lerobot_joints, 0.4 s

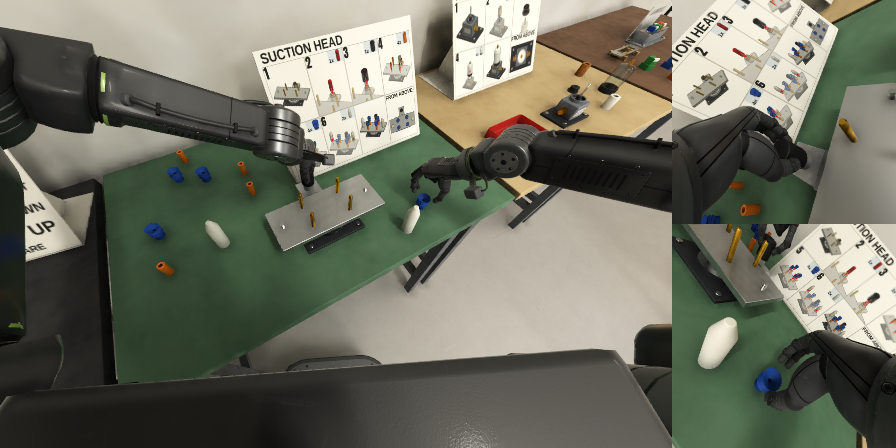R joints 99 68 -117 112 86 -35 1, 495 -246 50, 0 0 -100, 73 68 0, 41, tips 13 12 104, 20 66 106, 5 67 105, -8 34 55, -18 33 50. L joints 112 22 -126 107 60 -51 90, 539 32 90, 0 0 -100, -98 18 0, 21, tips 14 -23 104, 19 -55 105, 6 -57 105, -9 -36 47, -19 -35 43. Torso joints 703. Base. Camera 124 -6 510, 54 -3 -84, -7 -100 0
{"right_j1.pos": 99.0, "right_j2.pos": 68.5, "right_j3.pos": -116.7, "right_j4.pos": 111.6, "right_j5.pos": 85.7, "right_j6.pos": -34.6, "right_j7.pos": 0.5, "right_grip.pos": 51, "right_thumb_x.pos": 12.7, "right_thumb_y.pos": 12.4, "right_thumb_z.pos": 104.4, "right_index_x.pos": 19.7, "right_index_y.pos": 66.0, "right_index_z.pos": 105.6, "right_middle_x.pos": 5.2, "right_middle_y.pos": 66.5, "right_middle_z.pos": 105.3, "right_ring_x.pos": -8.5, "right_ring_y.pos": 33.7, "right_ring_z.pos": 55.5, "right_little_x.pos": -18.3, "right_little_y.pos": 33.0, "right_little_z.pos": 50.1, "left_j1.pos": 112.3, "left_j2.pos": 21.7, "left_j3.pos": -125.5, "left_j4.pos": 106.7, "left_j5.pos": 60.2, "left_j6.pos": -50.7, "left_j7.pos": 90.2, "left_grip.pos": 26, "left_thumb_x.pos": 14.1, "left_thumb_y.pos": -22.8, "left_thumb_z.pos": 104.2, "left_index_x.pos": 19.0, "left_index_y.pos": -55.2, "left_index_z.pos": 104.8, "left_middle_x.pos": 5.5, "left_middle_y.pos": -56.7, "left_middle_z.pos": 105.3, "left_ring_x.pos": -8.9, "left_ring_y.pos": -35.7, "left_ring_z.pos": 47.0, "left_little_x.pos": -18.7, "left_little_y.pos": -34.9, "left_little_z.pos": 42.8, "t1.pos": 702.8, "forward.pos": 0.0, "left.pos": 0.0, "turn_left.pos": 0.0}

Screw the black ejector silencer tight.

{"right_j1.pos": 99.0, "right_j2.pos": 68.4, "right_j3.pos": -116.7, "right_j4.pos": 111.6, "right_j5.pos": 85.6, "right_j6.pos": -34.5, "right_j7.pos": 0.6, "right_grip.pos": 51, "right_thumb_x.pos": 12.8, "right_thumb_y.pos": 12.2, "right_thumb_z.pos": 104.4, "right_index_x.pos": 19.7, "right_index_y.pos": 66.2, "right_index_z.pos": 105.6, "right_middle_x.pos": 5.2, "right_middle_y.pos": 66.6, "right_middle_z.pos": 105.3, "right_ring_x.pos": -8.5, "right_ring_y.pos": 33.4, "right_ring_z.pos": 55.7, "right_little_x.pos": -17.8, "right_little_y.pos": 32.9, "right_little_z.pos": 49.4, "left_j1.pos": 112.0, "left_j2.pos": 27.1, "left_j3.pos": -126.3, "left_j4.pos": 105.3, "left_j5.pos": 66.5, "left_j6.pos": -34.9, "left_j7.pos": 61.1, "left_grip.pos": 7, "left_thumb_x.pos": 15.7, "left_thumb_y.pos": -55.0, "left_thumb_z.pos": 90.0, "left_index_x.pos": 17.2, "left_index_y.pos": -38.4, "left_index_z.pos": 98.8, "left_middle_x.pos": 4.5, "left_middle_y.pos": -38.5, "left_middle_z.pos": 97.3, "left_ring_x.pos": -9.1, "left_ring_y.pos": -35.7, "left_ring_z.pos": 47.4, "left_little_x.pos": -18.1, "left_little_y.pos": -35.1, "left_little_z.pos": 43.5, "t1.pos": 703.0, "forward.pos": 0.0, "left.pos": 0.0, "turn_left.pos": 0.0}
